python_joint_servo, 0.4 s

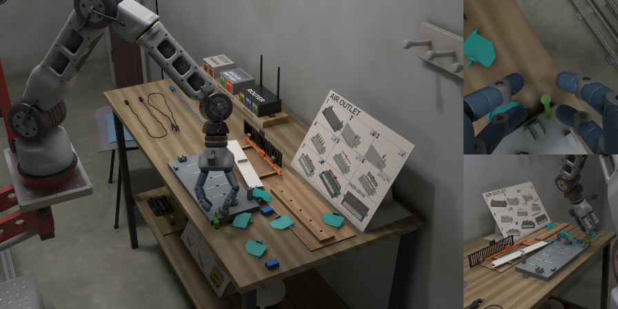R joints 42 31 107 -40 42 -160, 660 -459 83, -20 -41 -89, -86 51 -4, 29, tips 18 -23 147, 18 23 146, -18 23 146, -18 -22 146. Torso joints 323. Base. Camera 175 -1574 980, 37 77 -52, 90 -44 -1
arm.servo_j([0.728, 0.542, 1.860, -0.706, 0.733, -2.797])
arm.gripper.move(0.029)
arm.move_thumb(0.018, -0.023, 0.147)
arm.move_index(0.018, 0.023, 0.146)
arm.move_middle(-0.018, 0.023, 0.146)
arm.move_ring(-0.018, -0.022, 0.146)
torso.move(0.323)
base.move(0.000, 0.000, 0.000)

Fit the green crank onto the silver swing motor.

arm.servo_j([0.736, 0.536, 1.921, -0.847, 0.651, -2.879])
arm.gripper.move(0.030)
arm.move_thumb(0.018, -0.023, 0.146)
arm.move_ring(-0.018, -0.023, 0.146)
